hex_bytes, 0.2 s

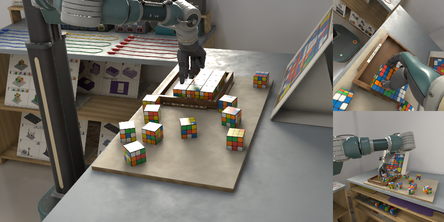R 24 586 1354, -12 96 -27, 31 29 90, 49, tips 15 15 125, 24 79 126, 6 79 126, -10 40 66, -22 40 59. Base. Camera 657, -3 46 89, 100 6 0

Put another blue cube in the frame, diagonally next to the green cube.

7EE7E07706817EB7F97F28008008008008008008018017F4800800800800800800800800800
